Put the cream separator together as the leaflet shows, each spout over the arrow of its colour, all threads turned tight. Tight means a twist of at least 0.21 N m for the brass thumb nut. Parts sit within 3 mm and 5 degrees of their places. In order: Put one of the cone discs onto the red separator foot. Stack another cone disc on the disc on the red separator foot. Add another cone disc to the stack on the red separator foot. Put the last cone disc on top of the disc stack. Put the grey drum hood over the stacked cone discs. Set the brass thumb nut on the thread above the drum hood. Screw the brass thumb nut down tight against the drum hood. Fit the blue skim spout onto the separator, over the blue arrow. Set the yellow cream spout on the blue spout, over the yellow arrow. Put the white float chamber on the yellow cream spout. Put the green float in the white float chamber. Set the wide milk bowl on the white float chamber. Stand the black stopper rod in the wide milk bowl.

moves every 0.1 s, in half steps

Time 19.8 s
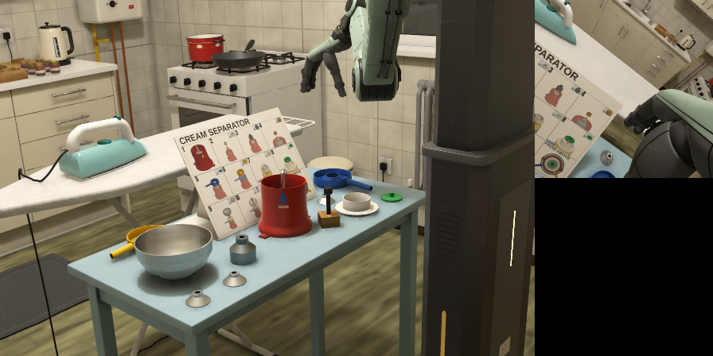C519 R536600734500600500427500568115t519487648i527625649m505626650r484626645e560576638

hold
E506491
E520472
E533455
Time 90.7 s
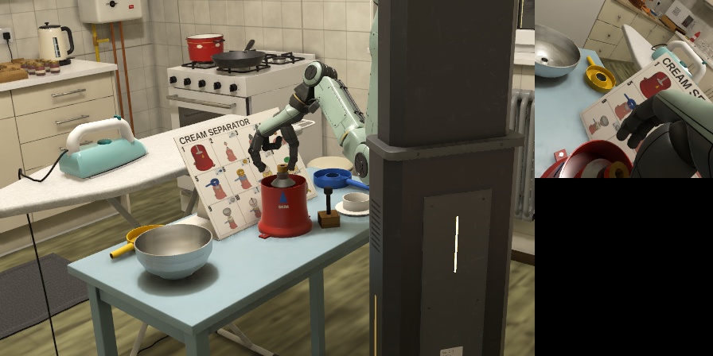C519 R499638678500600500401500512059t519515649i531594650m508594650r487548579e558617606

R487500495
R488500493t501505500
R489500491500500500500t502508500
R489500491t503510500
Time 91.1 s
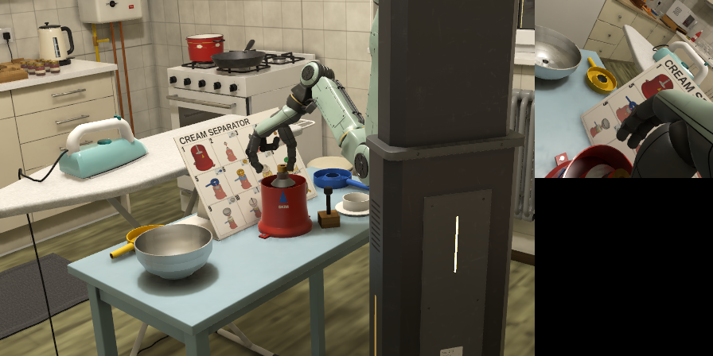C519 R497638676500600500401500512062t518512649i531594650m508594650r487548579e558617606

R488500493t502511500
R487500495t501512499
R486500498t500512499
R486500503t498511499
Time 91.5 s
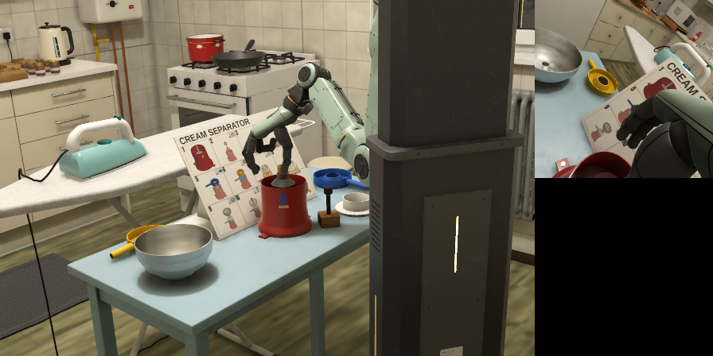C519 R495638674500600500401500512056t523518649i531594650m508594650r487548579e557617605

R487500505
R487500505t495505499
R487500505t494503499
R489500506t494501499
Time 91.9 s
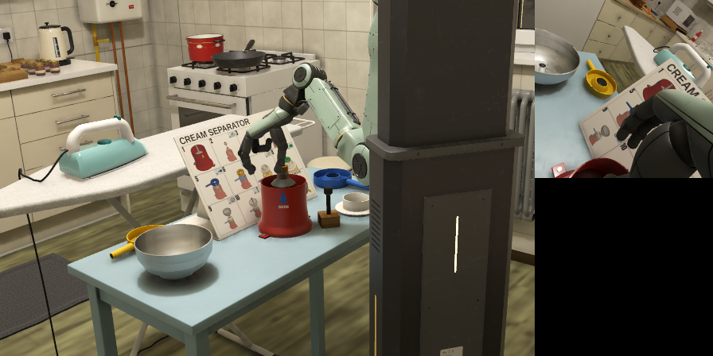C519 R492638675500600500401500513049t522525648i531594650m508594650r487548579e557617606

R492498510t494499500
R493498512t494497500
R494500515t493496500
R496500516t493495500
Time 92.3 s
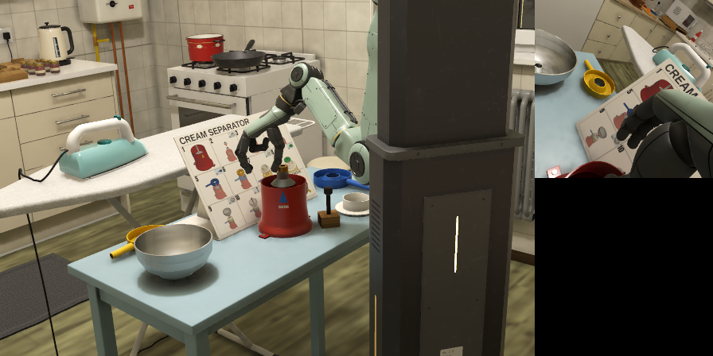C519 R490638677500600500401500513049t522525648i531594650m508594650r487548579e555616608

R496500514t492493500
R500500515t492492500
R504502517t493491500
R506502516t494489500
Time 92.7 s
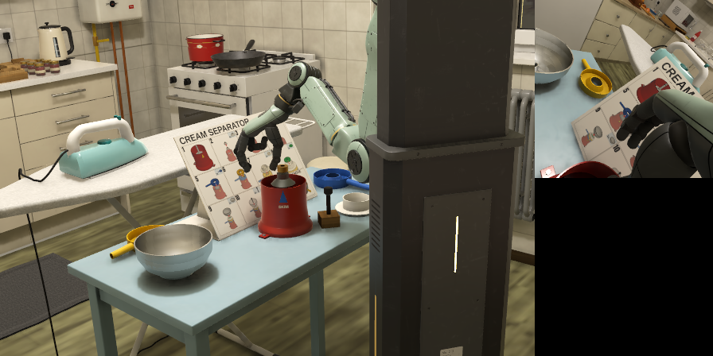C519 R489638679500600500401500513049t518525648i531594650m508594650r487548579e555616610

R507502514t495488501
R507502514t496486501
R510502513t498485501
R511502509t500486500
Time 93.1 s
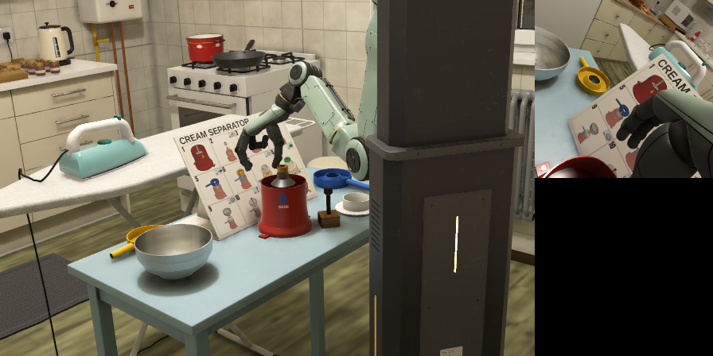C519 R490638682500600500401500512053t514521648i531594650m508594650r487548579e554615612

R513502505t502487500
R516502504t504488500
R516502504t505490500
R514502504t506492501
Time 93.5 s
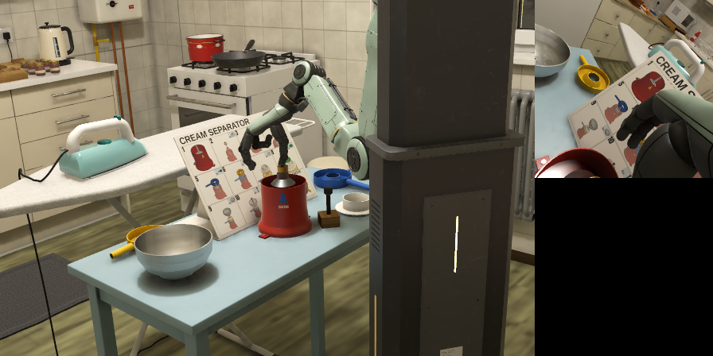C519 R493638684500600500401500512062t514513648i531594650m508594650r487548579e554615612

R511502500t507495501
R512500496t507498501
R513500495t507501500
R513502495t508502500
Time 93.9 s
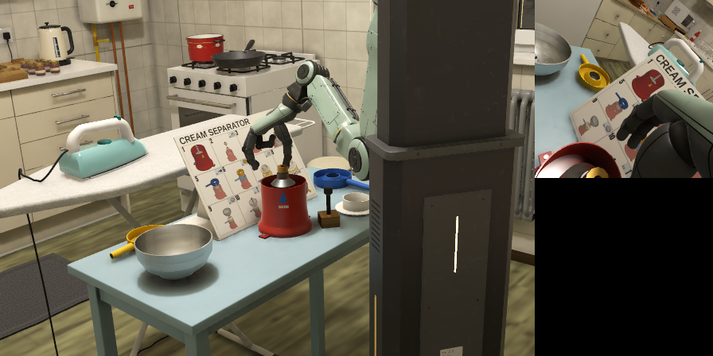C519 R495638684500600500401500512063t517512649i531594650m508594650r487548579e555615612

R513502495t508503500
R509500493t507504500
R506500490t506504500
R505500487t506505500
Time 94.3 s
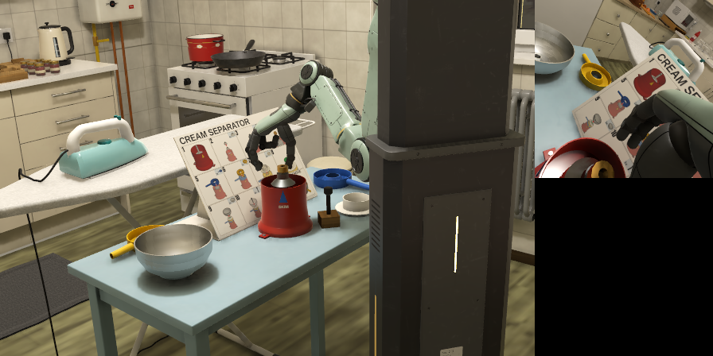C519 R497639683500600500401500512061t519514649i531594650m508594650r487548579e556616611

R506500485t506506500
R505500487t506507500
R502500486t506508500
R499500487t506508500
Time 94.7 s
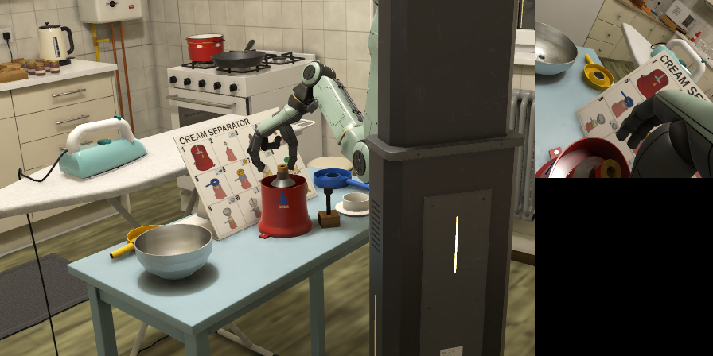C519 R498639680500600500401500512060t519514649i531594650m508594650r487548579e557616609

R497500486t506509500
R495500485t505510500
R493498486t505511500
R492498488t503511500
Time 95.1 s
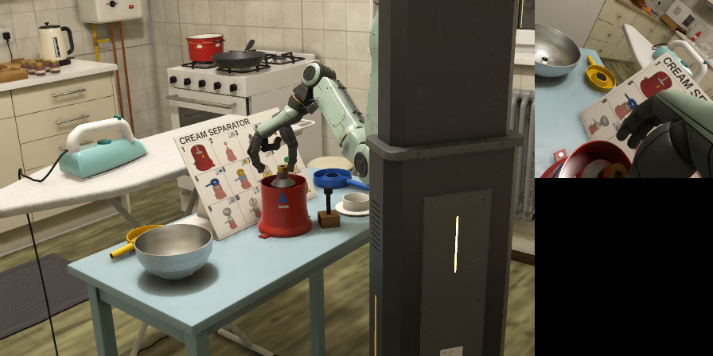C519 R498639677500600500401500512059t524515649i531594650m508594650r487548579e558617606

R489500489t501511499
R488500493t499511499
R487500495t497510499
R489500495t496510499
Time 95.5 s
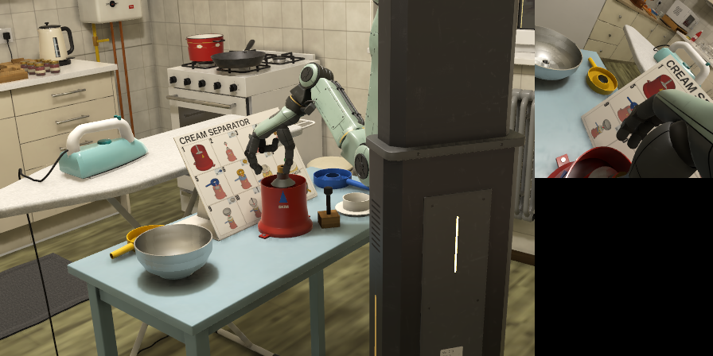C519 R497639675500600500401500512056t525519649i531594650m508594650r487548579e558617605

R489498495t495509499
R487498499t494507499
R488500504t494505499
R487500505t493503499
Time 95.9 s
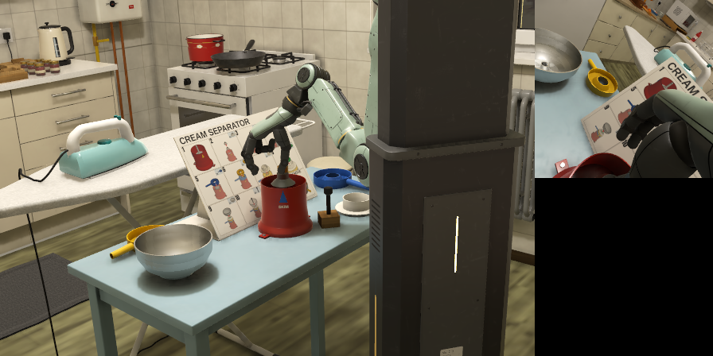C519 R494639674500600500401500512051t524524649i531594650m508594650r487548579e557617605

R487500505t493501499
R487500505t492500499
R488498508t492499499
R491498511t492498499
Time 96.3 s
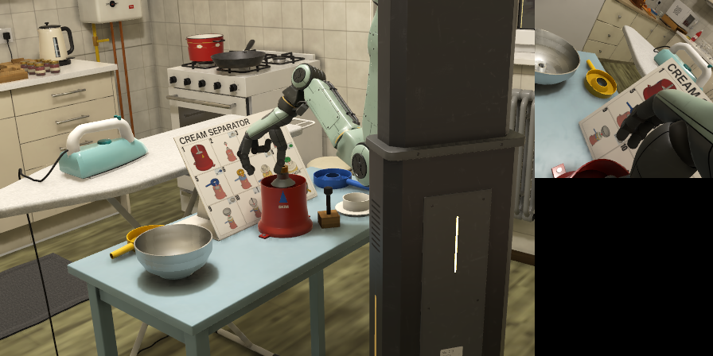C519 R491639675500600500401500513051t522523648i531594650m508594650r487548579e556617606

R494498515
R496498516t491496500
R496500516t491494500
R496500514t491493501
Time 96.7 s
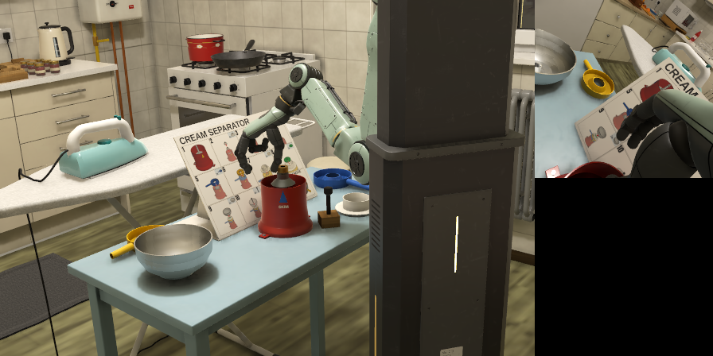C519 R490639677500600500401500513050t520525648i531594650m508594650r487548579e555616608

R500500515t491491501
R504502517t492490501
R506502516t493489500
R507502514t495488500
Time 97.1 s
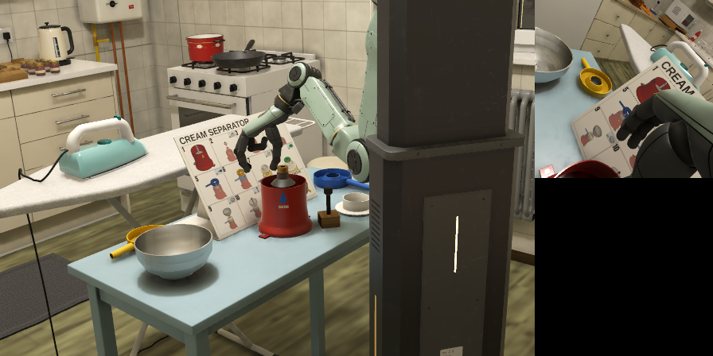C519 R489639680500600500401500513050t515524648i531594650m508594650r487548579e554616610

R507502514t497486500
R510502513t500486500
R511502509t502487500
R513502505t504488500
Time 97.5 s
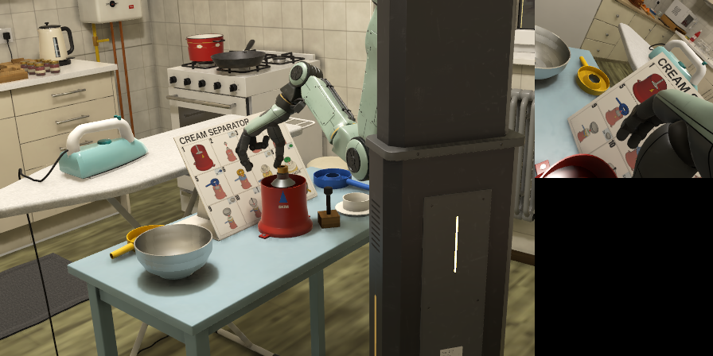C519 R490639683500600500401500512056t512518648i531594650m508594650r487548579e554615612

R514502504t505489501
R513502505t507491501
R514502504t508493501
R513502499t508496500
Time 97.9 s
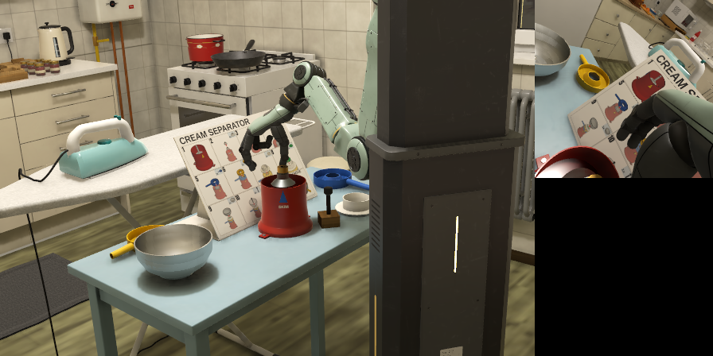C519 R493639684500600500401500512062t515513649i531594650m508594650r487548579e555615612

R512500496t508498500
R512500496t508500500
R513500495t508501501
R513500495t508502501
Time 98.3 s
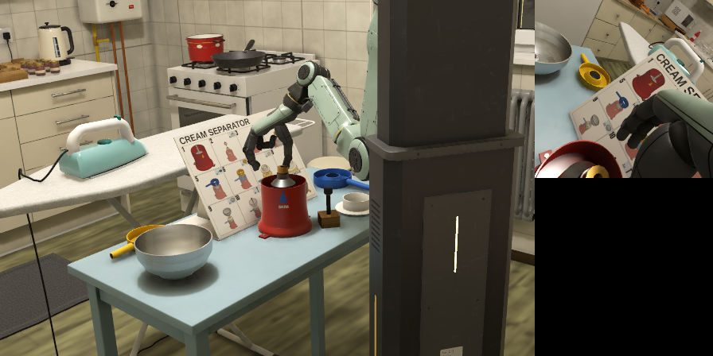C519 R495639684500600500401500512061t518513649i531594650m508594650r487548579e555615612

R510500491t508502500
R507500488t507503500
R508500486t507504500
R506500485t507505500
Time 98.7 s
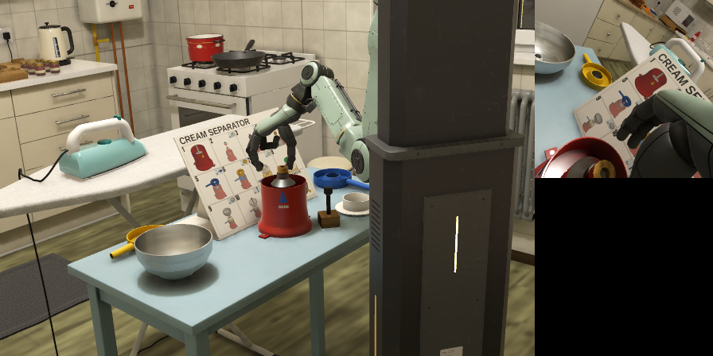C519 R498639682500600500401500512061t519513649i531594650m508594650r487548579e556616610

R504500486t507506500
R503500488t506507500
R499500487t506508500
R497500486t505509500
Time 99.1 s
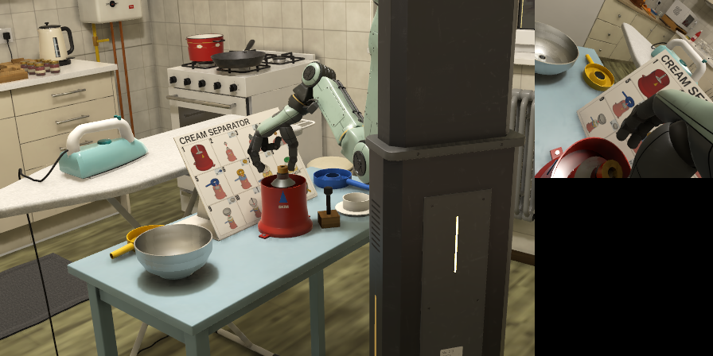C519 R498639680500600500401500512061t521513649i531594650m508594650r487548579e557616608

R495500485t504510500
R495500487t503511499
R494500489t502512499
R491500490t501512499
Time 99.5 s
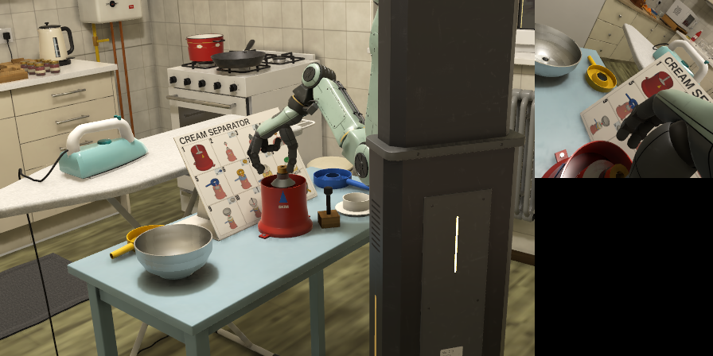C519 R498639677500600500401500512058t524516649i531594650m508594650r487548579e558617606

R488500493t499511499
R487498495t498511499
R487498495t496511499
R487500495t495510499
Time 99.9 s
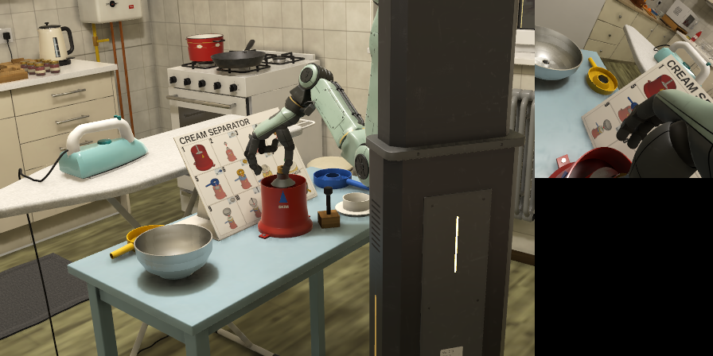C519 R496639675500600500401500512055t525520649i531594650m508594650r487548579e558617605

R487500499t494509499
R486498503t494506499
R487498505t493504499
R489500506t493501499
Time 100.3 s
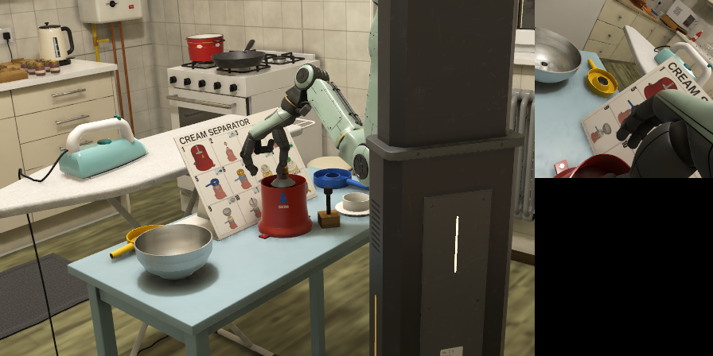C519 R494639674500600500401500512049t523525648i531594650m508594650r487548579e557617605

R489500506t492499499
R489500506t492498500
R489498511t492498500
R492498514t492497500
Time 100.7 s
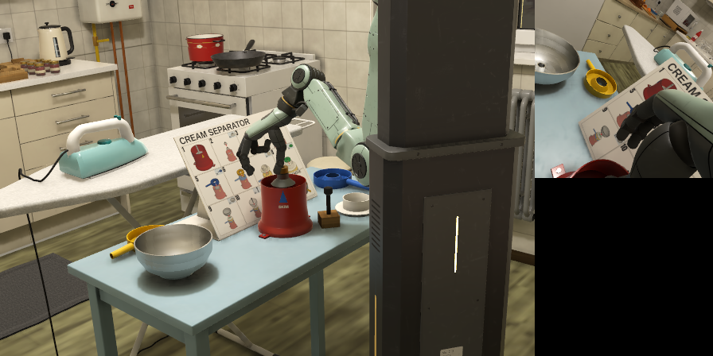C519 R491639675500600500401500513051t522523648i531594650m508594650r487548579e556617606

R494500515t491497500
R496500516t491495500
R498500516t491494500
R500500515t491492499
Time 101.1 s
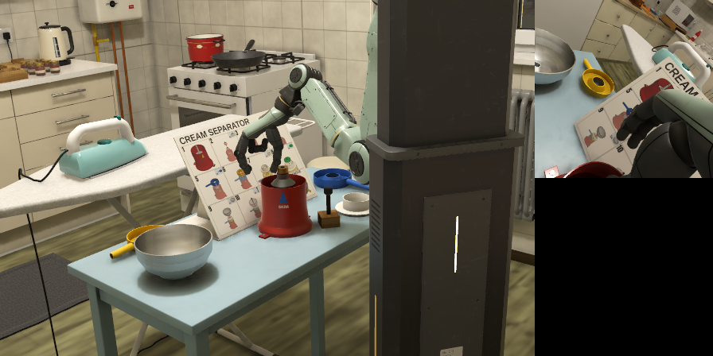C519 R489639677500600500401500513050t519525648i531594650m508594650r487548579e555616608

R504500517t491491500
R506502516t493489500
R507502514t495488500
R507502514t498487500
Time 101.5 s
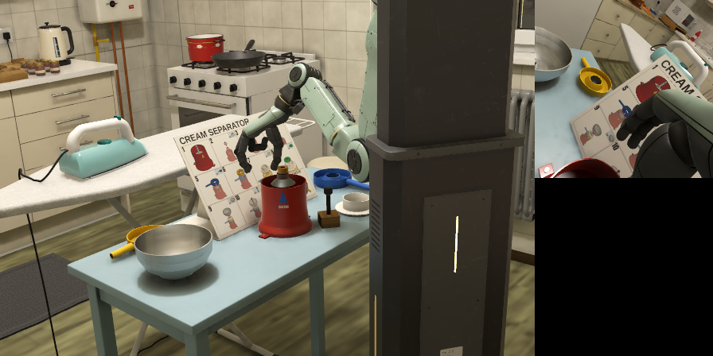C519 R490639681500600500401500512051t513524648i531594650m508594650r487548579e554616610

R508502512t500486500
R510502508t502487501
R513502505t503488501
R514502504t505489501
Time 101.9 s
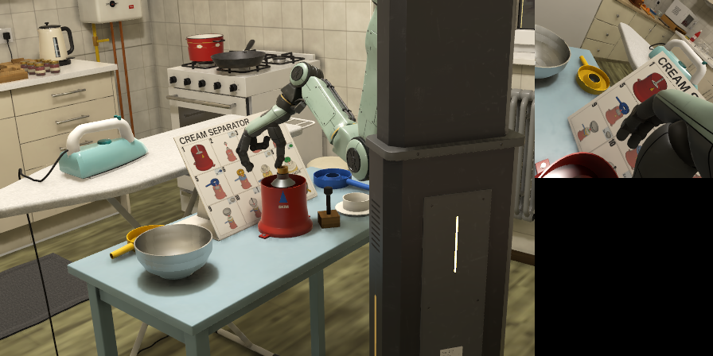C519 R491639683500600500401500512057t512517648i531594650m508594650r487548579e554615612

R513502505t507491501
R513502505t508492501
R514502502t508494500
R514502497t508496500
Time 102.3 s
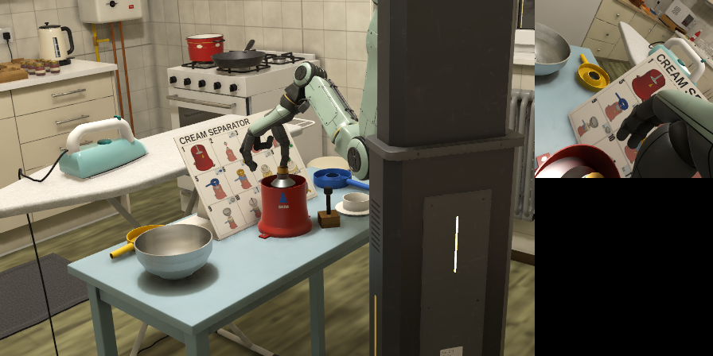C519 R493639684500600500401500512062t516512649i531594650m508594650r487548579e555615612

R513500495t508499500
R513500495t508500500
R513500495t508502500
R511500494t507503500
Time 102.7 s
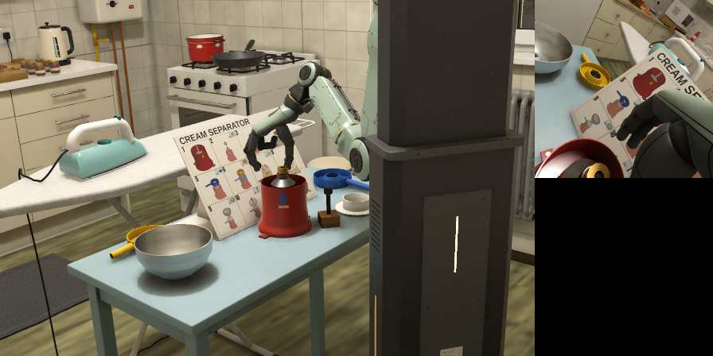C519 R496639684500600500401500512062t519513648i531594650m508594650r487548579e556616611

R510500496t506504501
R512500498t505505501
R512500498
R512500498t504504500
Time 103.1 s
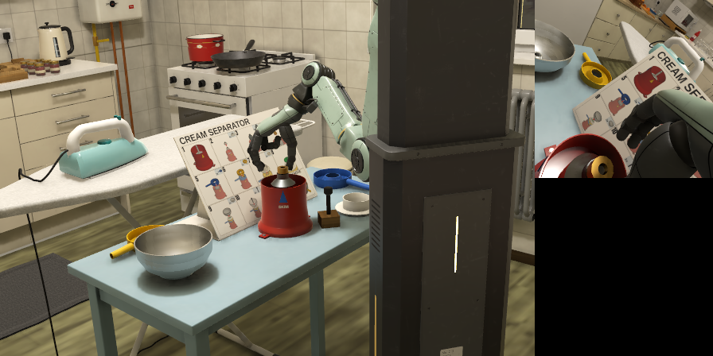C519 R498639683500600500401500512058t522517649i531594650m508594650r487548579e557616611

R509500499t503503500
Rt501503500
hold
Rt499501499
Rt498501499
R497500497t498501499
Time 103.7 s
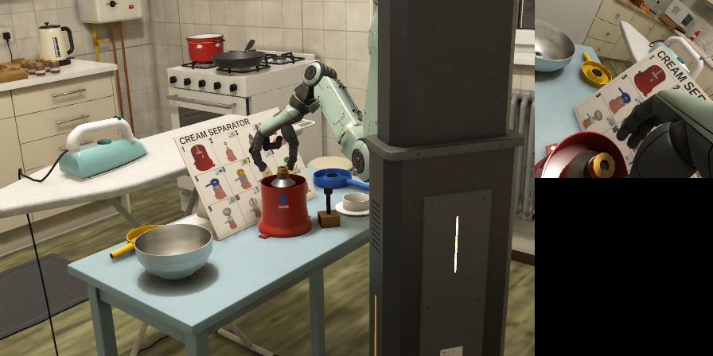C519 R499639683500600500401500512055t522519648i531594650m508594650r487548579e557616610

R497500492t498501500
R496500490t498501500
R496500490
R496500490
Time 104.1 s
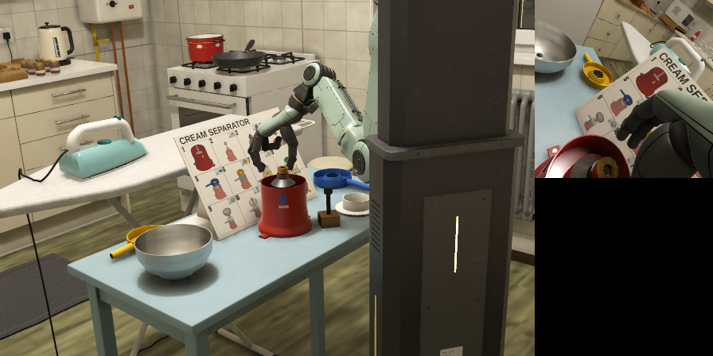C519 R499639682500600500401500512057t516518648i531594650m508594650r487548579e557616609

R496500488
R495500485t504503500
R495500485t506504500
R495500485t507505501
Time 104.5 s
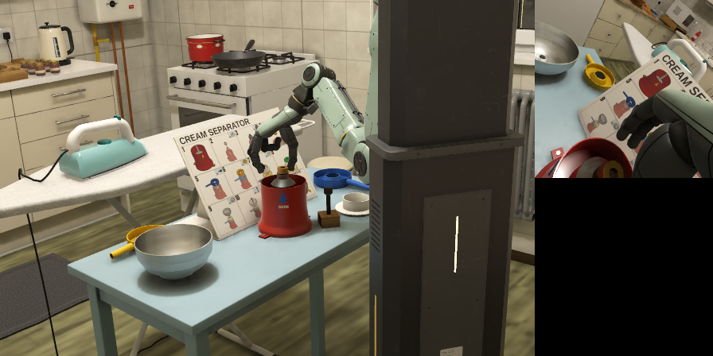C519 R498639680500600500401500512060t515515648i531594650m508594650r487548579e557617607

R495500485t508507501
R495500487t508509500
R492500488t506510500
R489500491t504511499
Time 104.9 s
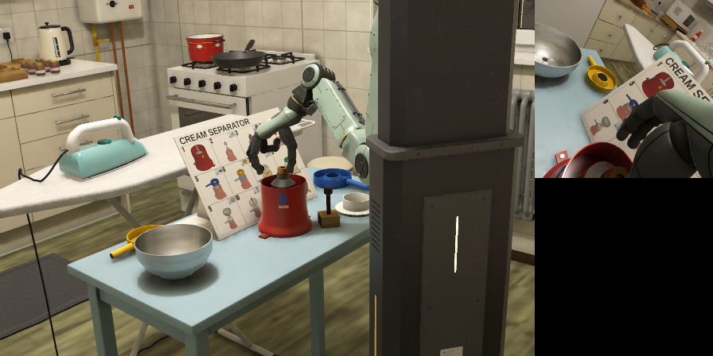C519 R498639676500600500401500512060t523515649i531594650m508594650r487548579e558617605

R488500493t502511499
R488500493t500511499
R489500495t497510499
R488500497t496508499
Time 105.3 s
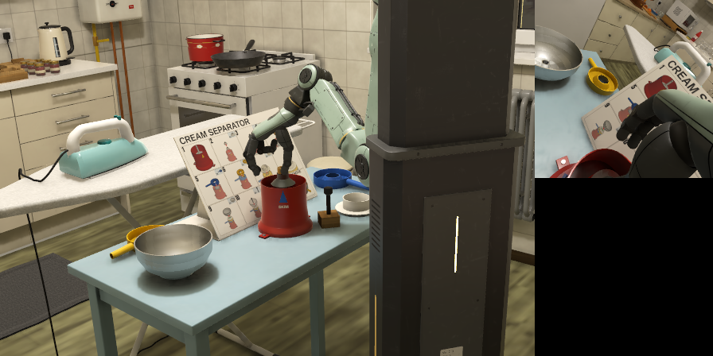C519 R495639675500600500401500512053t525521649i531594650m508594650r487548579e558617604

R487500501t495506499
R488500504t494504499
R489500506t494502500
R489500506t493501500
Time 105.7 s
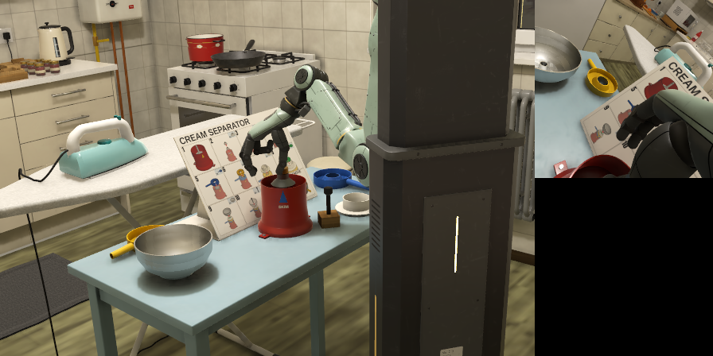C519 R493640675500600500401500512051t523524648i531594650m508594650r487548579e557617605

R489498506t493499500
R490500509t492499500
R493500512t492498500
R494500515t491497500
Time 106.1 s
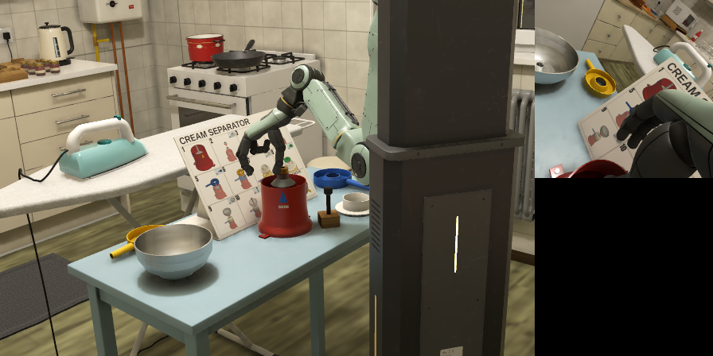C519 R491639676500600500401500513051t523524649i531594650m508594650r487548579e556617606

R496500516t491496499
R496500516t491494499
R500500515t491493499
R505502515t492491500
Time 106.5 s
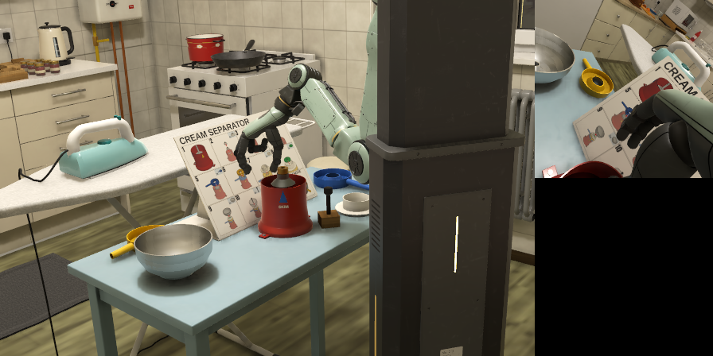C519 R489639678500600500401500513049t517525648i531594650m508594650r487548579e555616609

R505502513t494490500
R507502514t496488501
R507502514t498487501
R508502512t499486501
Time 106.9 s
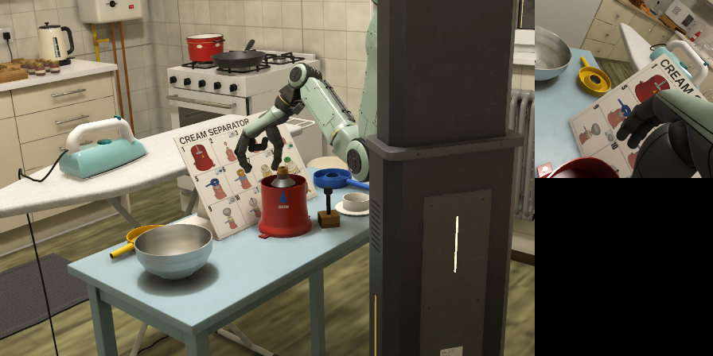C519 R490639681500600500401500512052t514522648i531594650m508594650r487548579e554616611

R511502509t501487501
R513504505t502488500
R513504505t504488500
R515502506t506489500
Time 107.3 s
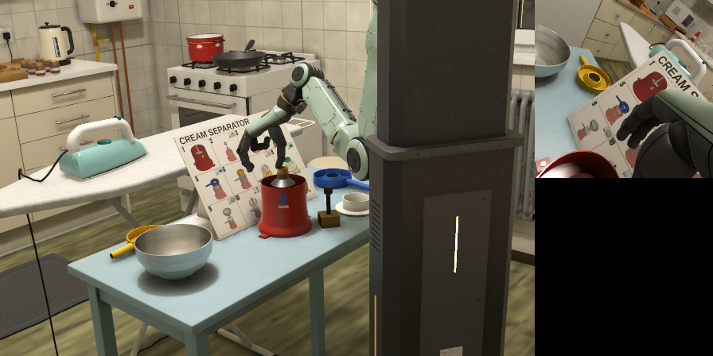C519 R491639683500600500401500512057t513517648i531594650m508594650r487548579e554615612

R516502504t507491501
R513502501t507494501
R512502496t507497501
R513500495t507500500
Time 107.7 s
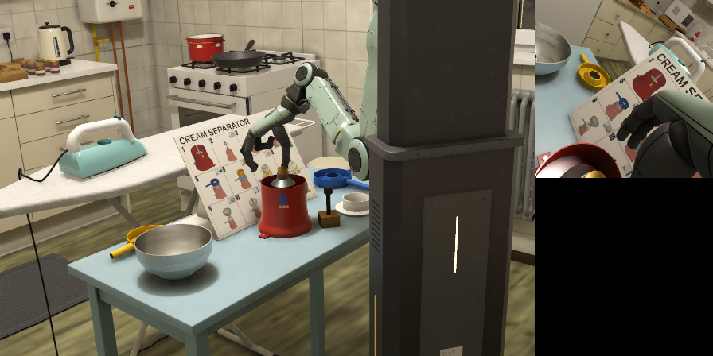C519 R494640684500600500401500512063t516512649i531594650m508594650r487548579e555615612

R513500495t508501500
R513502495t508502500
R512502492t508503500
R509500489t507504500
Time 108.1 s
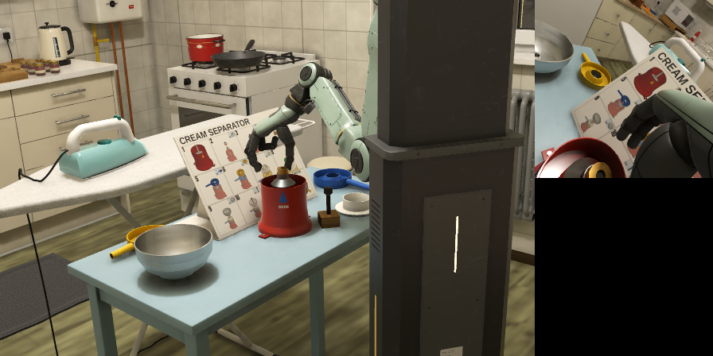C519 R497640683500600500401500512061t519514649i531594650m508594650r487548579e556616611

R507500488t507504500
R505500487t507505500
R505500487t507506500
R504500486t507507500
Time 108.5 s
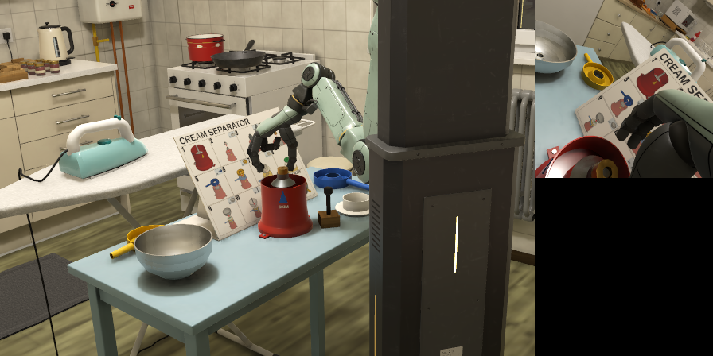C519 R498640681500600500401500512060t519514649i531594650m508594650r487548579e557616609

R500500485t506508500
R498502484
R496500483t507509500
R494500484t507510500
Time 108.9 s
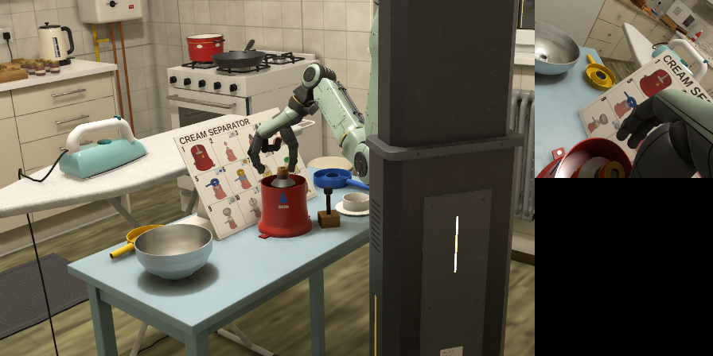C519 R499640679500600500401500512061t519514649i531594650m508594650r487548579e558617607

R494500484t507511500
R492500488t505513499
R489500491t501512499
R488500493t499511499
